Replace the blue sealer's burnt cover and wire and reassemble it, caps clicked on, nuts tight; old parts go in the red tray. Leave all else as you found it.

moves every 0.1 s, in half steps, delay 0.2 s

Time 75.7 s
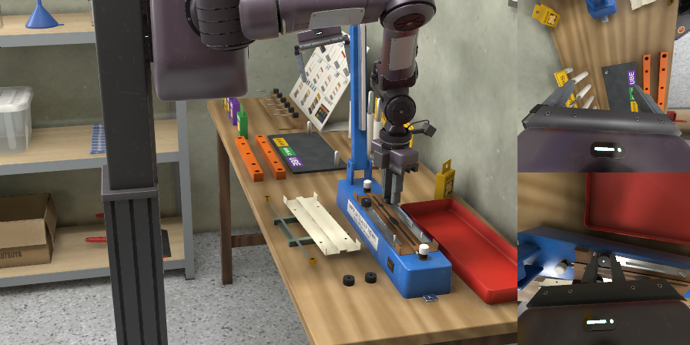C522 R573666605500600499573499432022e560547550 L544617689521598493403522508110e465542727

R498500498500382500500e500502500
R498500498502384500500e500504502
R498500498502384500500e500500502
R498500498500382500500e499500506
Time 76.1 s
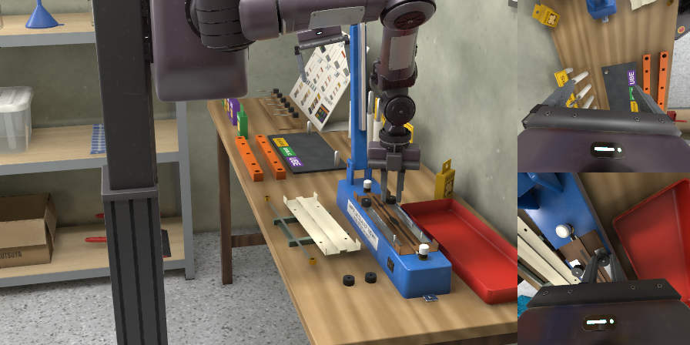C522 R573666605501600500600499504022e560546550 L544617689521598493403522508110e464542727

R498500498500392500510
R498500498500434500505
R498500498500476500500
hold
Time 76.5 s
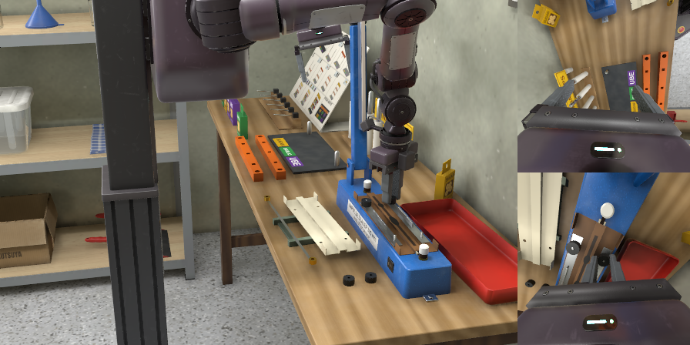C522 R573666605500600501565499576022e560544552 L544617689521598493403522508110e464542727

hold
hold
hold
hold
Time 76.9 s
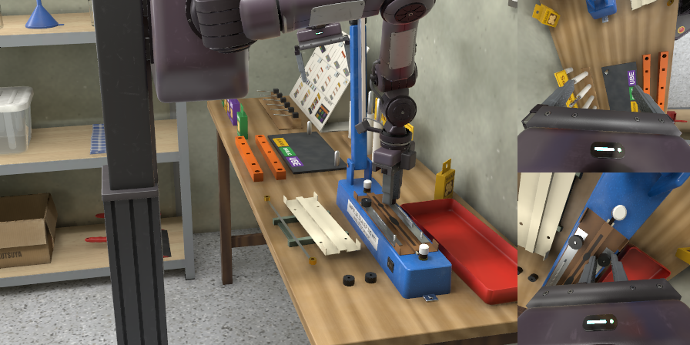C522 R573667605500600500561500579027e560544552 L544617689521598493403521508110e464542727

R498498500500550500500e508536473
R498498500500600500500
R501500494500618500500
R501500496500616500500
R498498498500616500500
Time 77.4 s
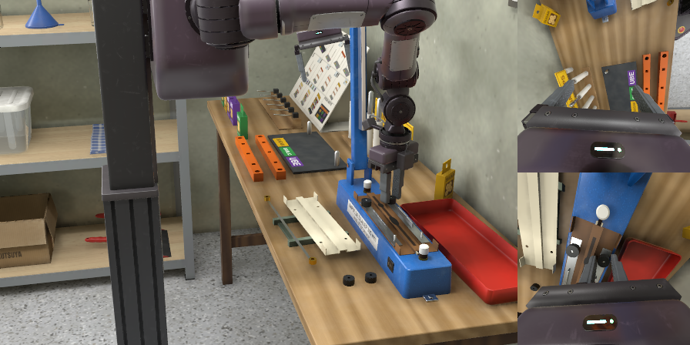C522 R573666605500600500591500541027e561552546 L544617689521598493403522508110e465541727

R496498499500616500500
R498500498500618500500
R501500496500618500500
R501498496500616500500
